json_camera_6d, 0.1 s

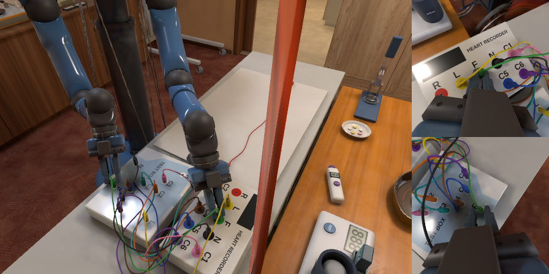R -270 120 795, 13 98 11, -98 15 -15, 22. L 28 189 697, 21 97 14, -94 24 -25, 11. Base. Camera 677, -1 -75 -66
{"right": {"position": [-0.270, 0.120, 0.795], "rotation": [0.163, 0.091, -0.982, -0.978, 0.147, -0.149], "gripper": 0.022}, "left": {"position": [0.028, 0.189, 0.697], "rotation": [0.274, 0.083, -0.958, -0.940, 0.236, -0.248], "gripper": 0.011}, "base": [0.000, 0.000, 0.000]}

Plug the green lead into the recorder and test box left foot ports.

{"right": {"position": [-0.270, 0.119, 0.796], "rotation": [0.163, 0.091, -0.982, -0.978, 0.148, -0.149], "gripper": 0.027}, "left": {"position": [0.027, 0.187, 0.696], "rotation": [0.273, 0.080, -0.959, -0.940, 0.234, -0.248], "gripper": 0.021}, "base": [0.000, 0.000, 0.000]}
